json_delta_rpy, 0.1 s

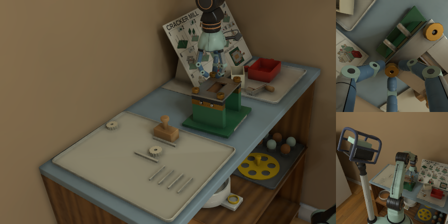R 490 -143 142, 0 1 -100, 12 99 1, 27, tips 0 -22 147, 19 11 147, -19 11 146. Base. Camera 303 1030 713, 25 -82 -52, -97 -24 -9

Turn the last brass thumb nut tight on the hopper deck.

{"arm": {"rotation": {"roll": 0.0, "pitch": 0.0, "yaw": 11.3}}}
